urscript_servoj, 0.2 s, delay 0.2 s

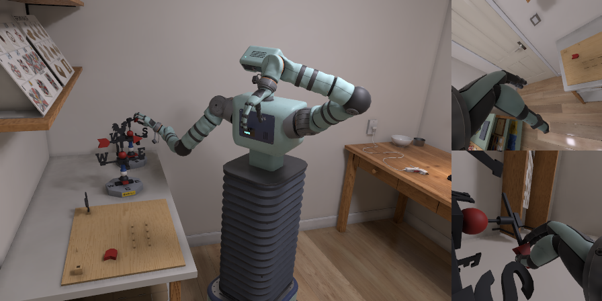R joints 26 32 125 78 112 -84 -114, 118 -818 255, 29 -96 3, 50 18 85, 23, tips 12 23 104, 18 56 105, 3 60 105. L joints 117 81 -69 116 130 -108 97, 422 200 501, 0 0 -100, -100 0 0, 81, tips 13 10 103, 18 -89 104, 3 -90 105. Torso joints 298. Base. Camera 1353 822 807, -74 -58 -34, -63 78 4
servoj([0.4556, 0.5537, 2.1740, 1.3610, 1.9513, -1.4652, -1.9812]) # right
rq_move(182) # right
set_thumb([0.012, 0.023, 0.104]) # right
set_index([0.018, 0.056, 0.105]) # right
set_middle([0.003, 0.060, 0.105]) # right
servoj([2.0367, 1.4101, -1.2049, 2.0175, 2.2645, -1.8921, 1.6994]) # left
rq_move(0) # left
set_thumb([0.013, 0.010, 0.103]) # left
set_index([0.018, -0.089, 0.104]) # left
set_middle([0.003, -0.090, 0.105]) # left
set_torso([0.298])
set_base([0.000, 0.000, 0.0000])

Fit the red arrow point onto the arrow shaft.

servoj([0.4565, 0.5530, 2.1731, 1.3603, 1.9506, -1.4665, -1.9827]) # right
rq_move(176) # right
set_thumb([0.012, 0.022, 0.104]) # right
set_index([0.018, 0.057, 0.105]) # right
set_middle([0.003, 0.061, 0.105]) # right
servoj([2.0361, 1.4089, -1.2050, 2.0159, 2.2638, -1.8918, 1.6987]) # left
set_base([0.000, 0.000, 0.0002])
